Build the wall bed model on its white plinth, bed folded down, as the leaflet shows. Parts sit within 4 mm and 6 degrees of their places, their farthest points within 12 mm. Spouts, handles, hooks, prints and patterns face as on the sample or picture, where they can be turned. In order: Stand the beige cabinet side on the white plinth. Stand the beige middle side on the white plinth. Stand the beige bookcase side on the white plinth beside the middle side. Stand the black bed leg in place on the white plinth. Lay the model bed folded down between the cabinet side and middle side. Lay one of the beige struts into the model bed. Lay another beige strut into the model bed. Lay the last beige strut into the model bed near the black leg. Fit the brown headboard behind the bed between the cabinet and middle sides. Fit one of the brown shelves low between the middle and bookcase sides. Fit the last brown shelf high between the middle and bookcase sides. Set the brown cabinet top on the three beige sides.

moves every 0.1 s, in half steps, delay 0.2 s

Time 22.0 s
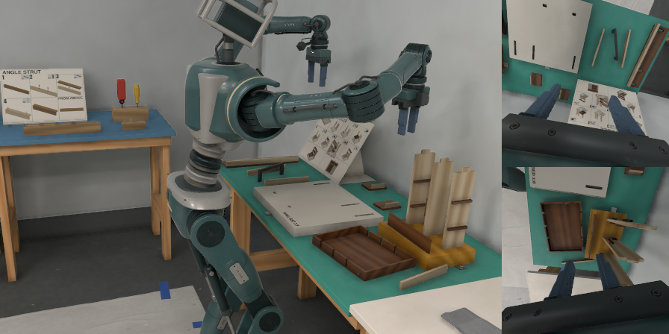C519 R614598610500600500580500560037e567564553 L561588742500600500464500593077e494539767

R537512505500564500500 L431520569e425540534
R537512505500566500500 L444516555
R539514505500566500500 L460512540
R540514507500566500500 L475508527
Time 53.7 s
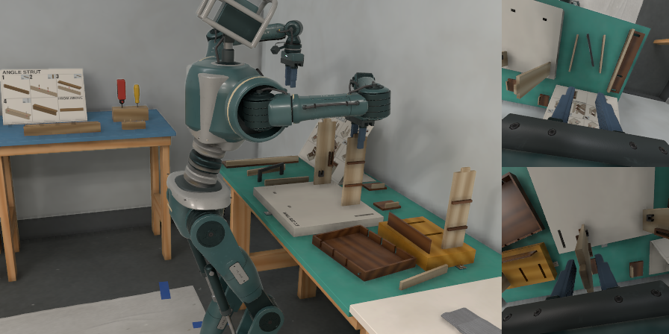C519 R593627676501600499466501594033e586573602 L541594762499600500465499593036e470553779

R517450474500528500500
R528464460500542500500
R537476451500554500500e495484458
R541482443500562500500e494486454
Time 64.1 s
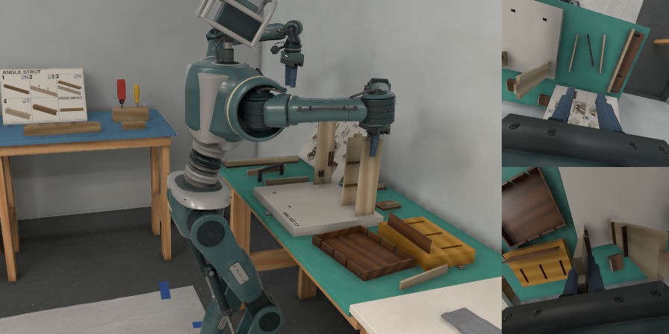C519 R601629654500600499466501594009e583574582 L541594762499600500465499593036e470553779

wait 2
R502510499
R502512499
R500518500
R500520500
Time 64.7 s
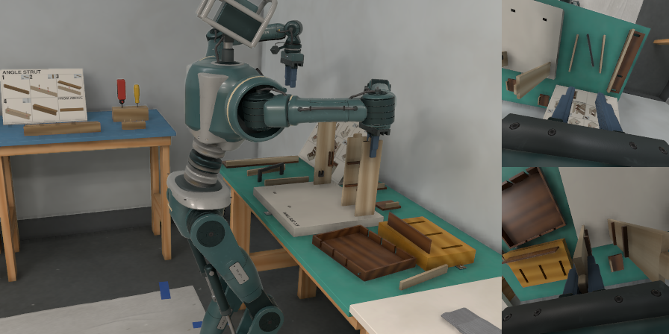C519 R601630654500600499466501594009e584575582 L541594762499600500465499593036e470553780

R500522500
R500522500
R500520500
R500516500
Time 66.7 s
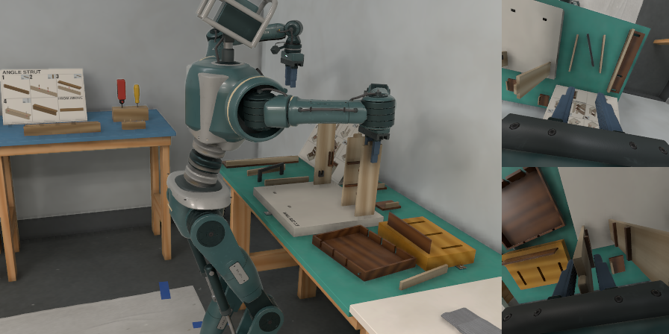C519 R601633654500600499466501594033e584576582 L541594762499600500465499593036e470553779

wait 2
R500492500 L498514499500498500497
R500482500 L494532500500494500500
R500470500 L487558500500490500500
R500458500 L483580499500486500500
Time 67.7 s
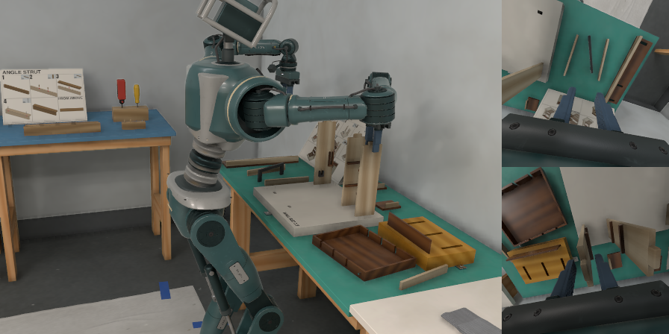C519 R601623654501600499466501594033e583572582 L537614762499600500453499588033e466561782

R505448440e481476451 L472622496500478500500
R504450424 L474620496500478500500e487544504
R503452407 L474616497500480500500e490542503
R502454397 L477610499500482500500e495538504
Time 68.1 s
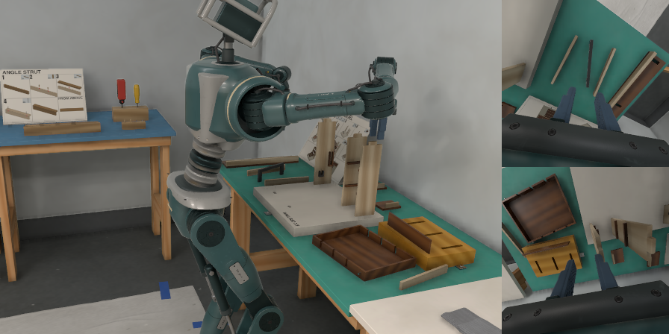C519 R602610645501600499466501594033e581567576 L531640761498600500439499579033e461572784

R499454394 L483592499501486498500
R494454397 L489572499499490498500
R489462409 L496544499500494500500
R489470424 L498526499
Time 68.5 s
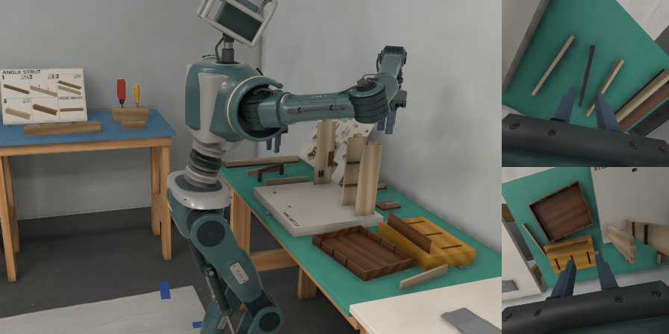C519 R602600623500600500466501594033e573566560 L526662760499600500430499571033e461580785

R494480445
R495486464
R497494484 L501500502
R498498494
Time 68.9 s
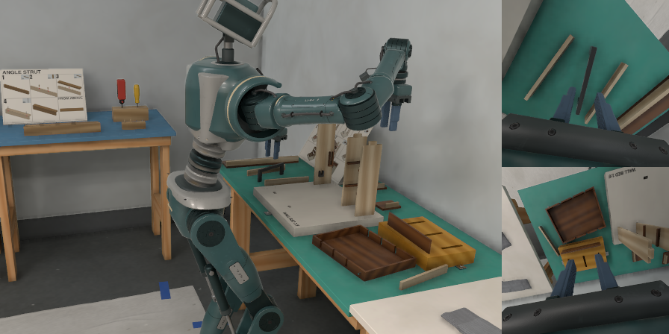C519 R600594609500600500466501594033e565567549 L526667760498600501429498570033e462581785

R500500500 L500500500
hold
L500500500
L500508500
L500516500
L499530498
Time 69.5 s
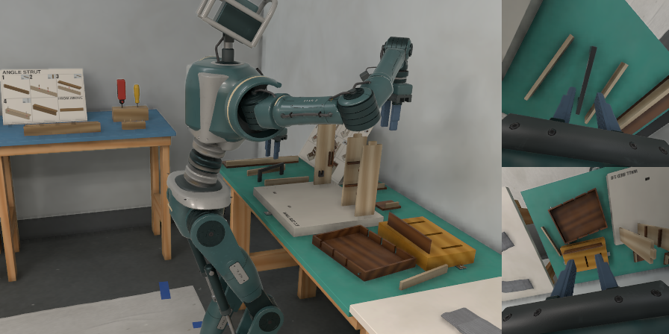C519 R599594607500600499466501594033e564567548 L526667760498600500429498570033e462581785

L502542499498500499500
L502548499
L500544500
L499534498
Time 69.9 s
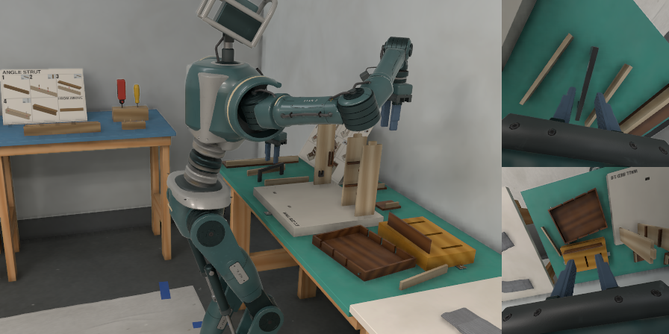C519 R599594607500600499466501594033e564567548 L526673760498600500429499570033e465582785

L500522500
L500510500e502508499
L500504500e496510499
Le500502500
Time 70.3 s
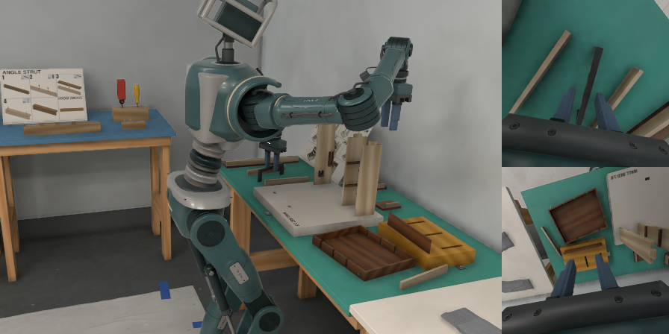C519 R599594608500600499466501594033e564567548 L526680760499600499429499570033e468584785

L500500500500500500467
hold
hold
hold
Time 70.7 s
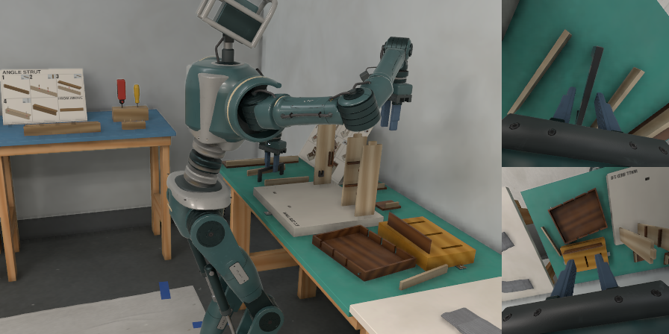C519 R599594608500600499466501594033e564568548 L526681760499600499429500570030e468585785

hold
hold
hold
hold
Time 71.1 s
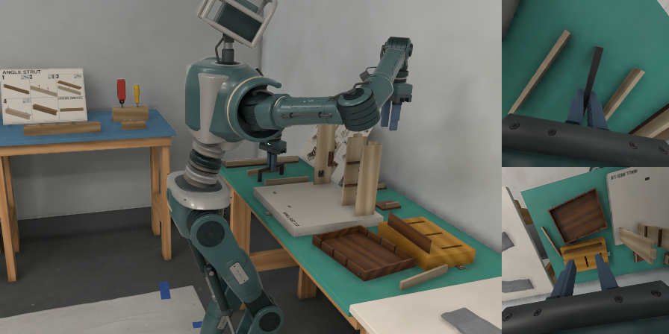C519 R599594608500600499466501594033e564568548 L526681760499600499429500570008e468585785

L500492500
L499482498
L502470487500494500500
L506460471500488500500
L509454449500480500500
L513452427500470500500
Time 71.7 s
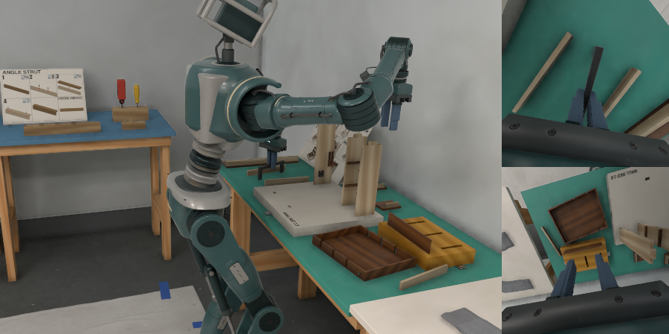C519 R599594608500600499466501594033e564568548 L526677759499600499428500569008e467584785

L517460405500462500500
L518470388500454500500
L515482380500450500500
L515490378498448501500
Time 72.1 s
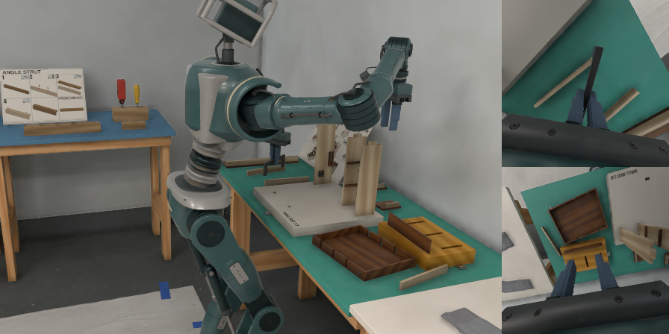C519 R599594608500600499466501594033e564568548 L529668744499600500415500553008e473583785

L512496377498446501500e619514464
L510498376500446500500
L508498376500446500500
L505500379499446498500
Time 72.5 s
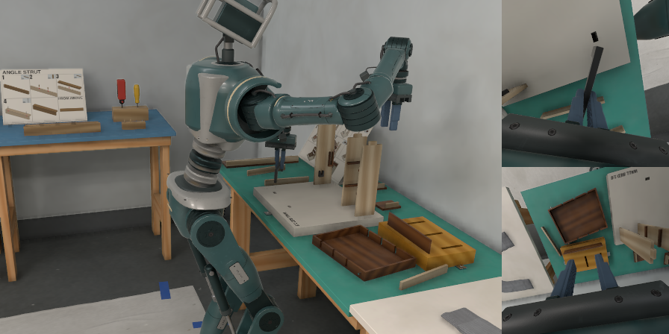C519 R599594608500600499466501594033e564568548 L532665719499600500402499519008e496585780

L503506394499452498500
L500512410498460501500
L499520435498470501500
L500524460500480500500
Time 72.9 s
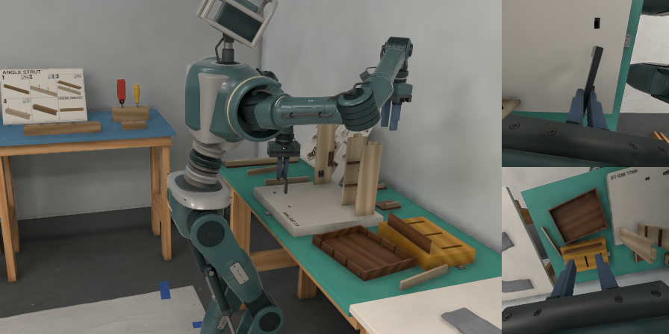C519 R599594607500600499466501594033e564567548 L533666691499600500402499478008e522595762

L499522482
L501516496
L500510500
hold
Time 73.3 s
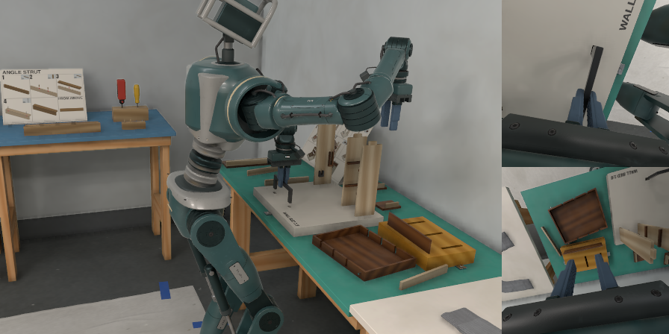C519 R599594608500600499466501594033e564567548 L532670684499600500406499466008e525599757

hold
hold
L500500500499500498500
hold
L500504500
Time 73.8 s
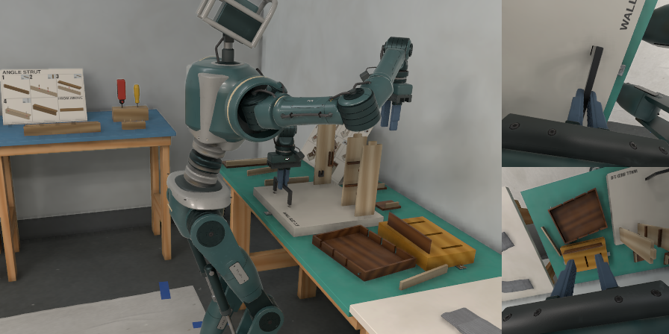C519 R599594608500600499466501594033e564567548 L532671684499600500406499467008e525600757

L502508499499500498500e502498499
L502510499
L500510500
L500510500
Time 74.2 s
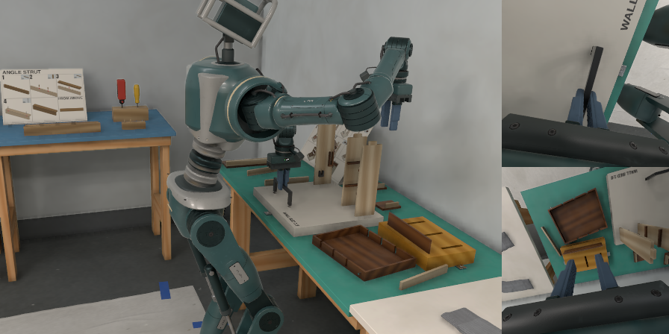C519 R599594608500600499466501594033e564568548 L532672684500600500406500467008e525600757

L500510500
L500512500
L500512500
L500514500
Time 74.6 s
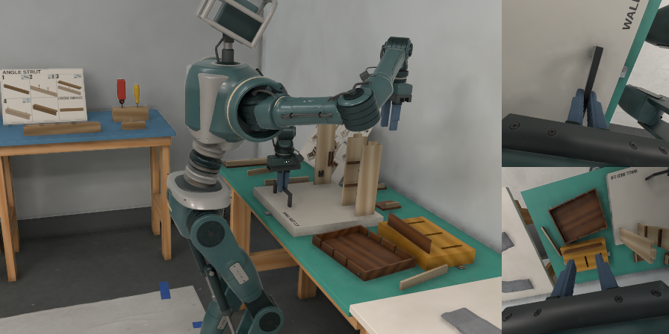C519 R599594608500600499466501594033e564568548 L532674684500600500406500466008e525601757

L500516500
L500518500
L500518500
L502518499
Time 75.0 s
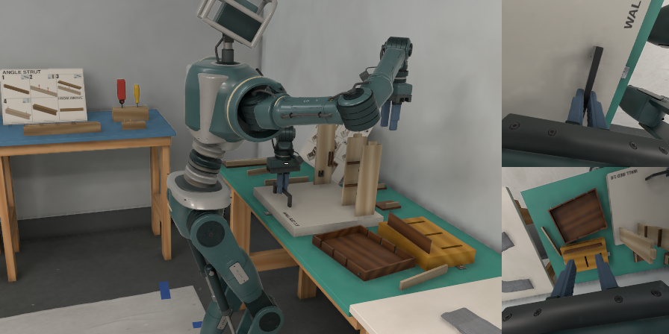C519 R599594608500600499466501594033e564568548 L532675684501600500406500467008e525602757

L502518499
L502518499
L500516500
L502514499
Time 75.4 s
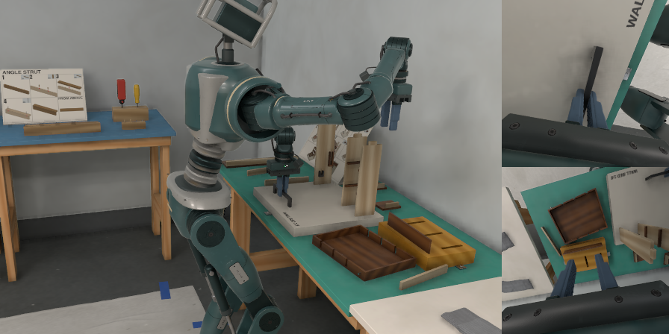C519 R599594608500600499466501594033e564568548 L532678684500600500406500467008e525603756

L500514500
hold
hold
L502500499
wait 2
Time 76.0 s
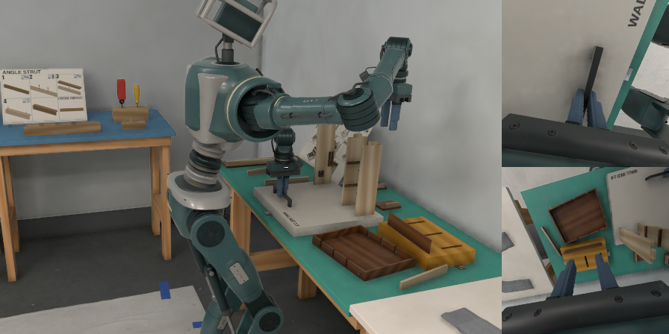C519 R599594608500600499466501594033e564568548 L532679684500600500406500467008e525604756

hold
L500500500
hold
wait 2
L500500500500500500520
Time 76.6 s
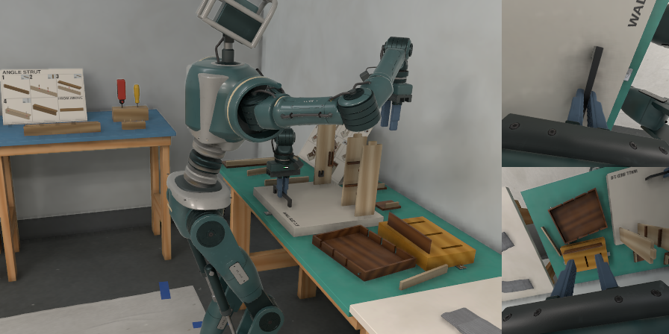C519 R599594608500600499466501594033e564568548 L532679684500600500406500467008e525604756

hold
hold
hold
hold
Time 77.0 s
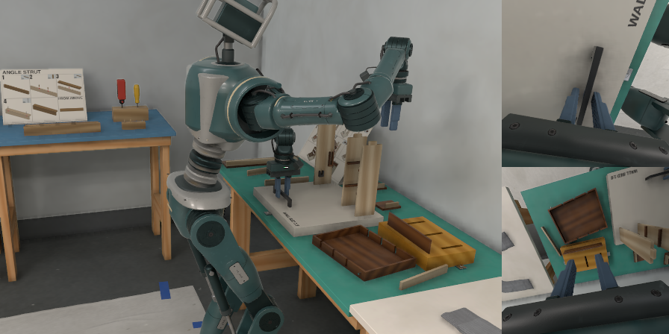C519 R599594608500600499466501594033e564568548 L532679684500600500406500467027e525604756

hold
R495512497500506500500
R489528491500516500500 L501496502
R480552483500528500500 L500482508
R470572478500540500500 L501464516
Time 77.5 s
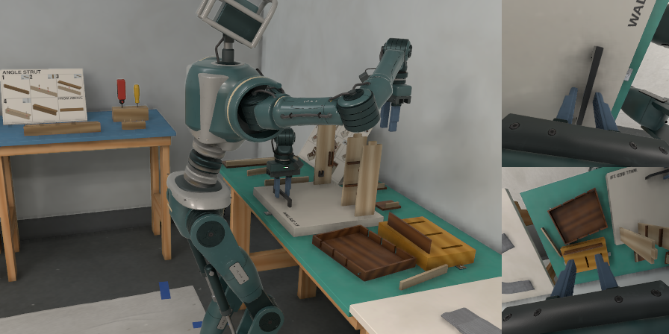C519 R599595607500600499469501595033e564568548 L532679684500600500406500467028e525604756

R463592474500552500500 L502448535
R457604469500558500500 L504440555
R454610466501562502500 L508434575
R454610466500562500500 L509430585
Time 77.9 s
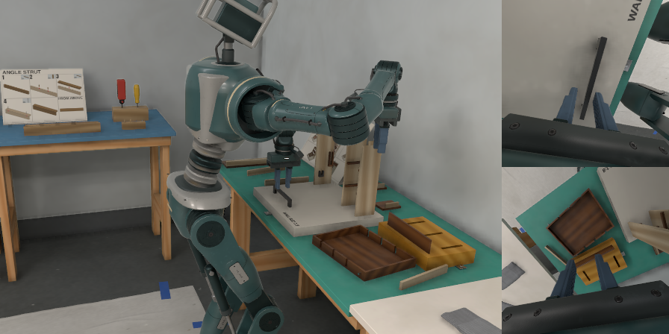C519 R592612602500600499500501600033e557574541 L533670689501600500406500467028e522599760

R454610466500562500500 L512424588
R452610467500562500500 L512420588501500502500
R452610467500562500500 L514418588
R453610469500562500500 L516416587
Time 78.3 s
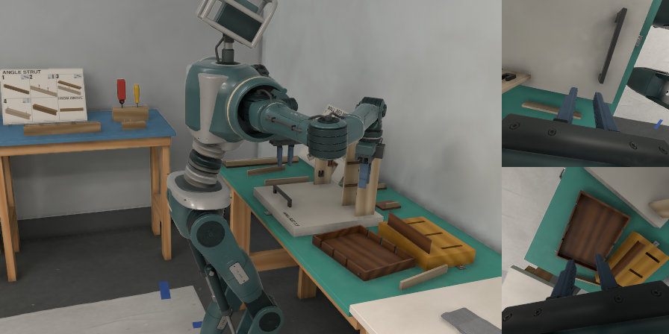C519 R582636595500600499544501590033e545581532 L535655707501600499406500466028e508587774

R457604469500558500500 L516416585
R462598472500550500500 L516416585e436464516
R473582479500538500500 L516416585e443470511
R481566485500526500500 L516416585502500501500e452476508
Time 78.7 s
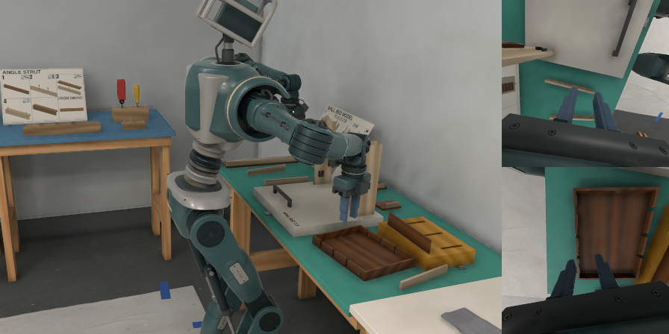C519 R572658589500600500578501563033e535583527 L539637725500600499406500466028e491578782

R489542493500514500500 L513414584e463476503
R497524497500506500500 L510412581
R500510500 L505410576501500502500
L499410571
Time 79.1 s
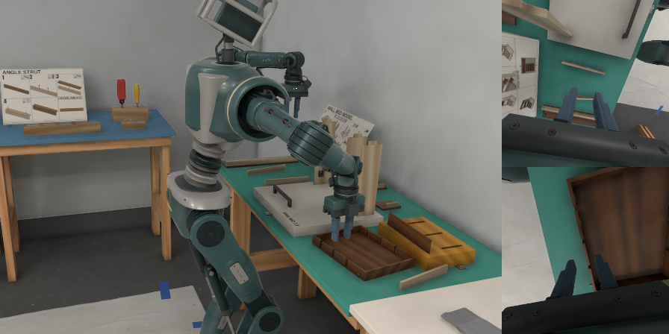C519 R568671586499600500587501549033e535583527 L542618743500600500406499466028e480572784

L494420562
L492432550
L494452535
L496468522
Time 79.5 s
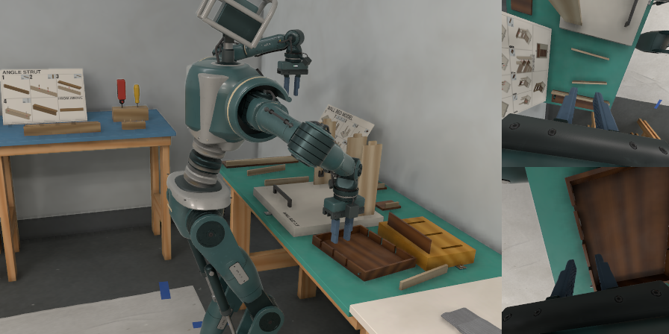C519 R568672586499600500588501548033e535584527 L542600758499600499406499466028e475568784

L497486511
hold
L500500500
hold
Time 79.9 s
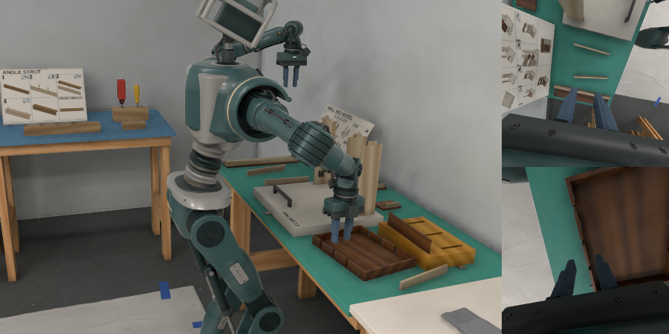C519 R568672586499600500587501548033e535584527 L541594762499600500406499466028e475567783

R500502500
R500508500
R500518500
R500534500
R499546498
R502550499
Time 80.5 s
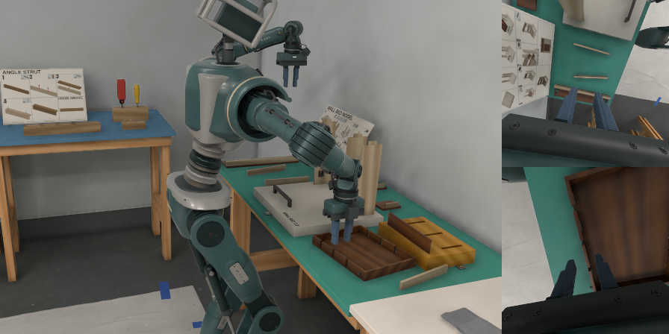C519 R568673586500600500587500548033e536584528 L541594762499600500406499466028e475567783

R500548500
R500538500
R502524499
R500512500
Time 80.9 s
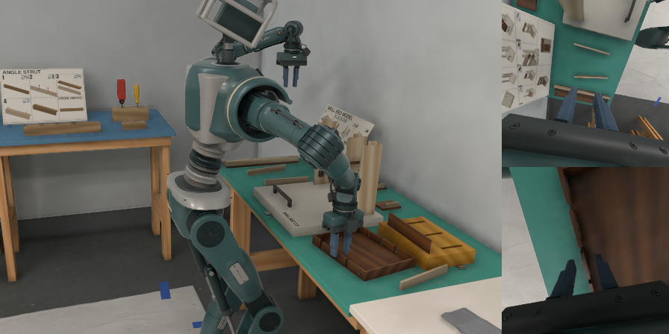C519 R568683586499600500587501549033e541586530 L541594762499600500406499466028e475567783

hold
hold
R500500500499500498467
hold
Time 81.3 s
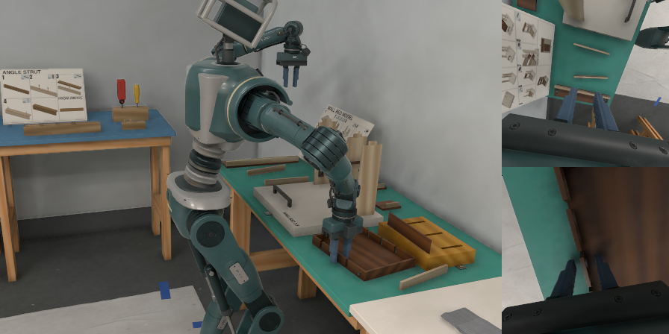C519 R568687586499600500587501548033e543587531 L541594762499600500406499466028e475567783

hold
hold
hold
hold
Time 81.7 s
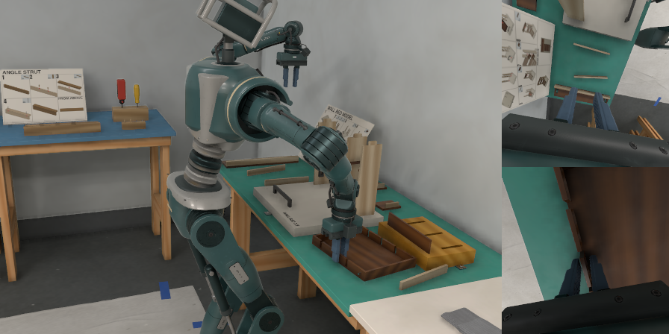C519 R568687586500600500587500549012e543587531 L541594762499600500406499466028e475567783

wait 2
R500494500
R500486500
R501474502
R501464502
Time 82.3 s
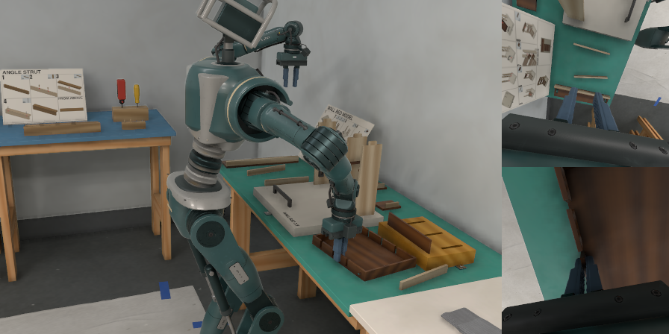C519 R568687586500600499587501548006e543587531 L541594762499600500406499466028e475567783

R501450502502498499500
R499440504500494500500
R499428509500488500500
R498422513500482500500
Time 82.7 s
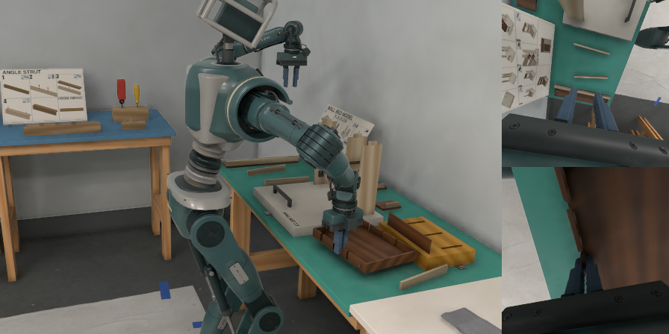C519 R568678586499600500587501549006e538584529 L541594762499600500406499466028e475567783

R499416517502476499500
R500410519502474499500
R497408518501472498500
R496408520499472498500
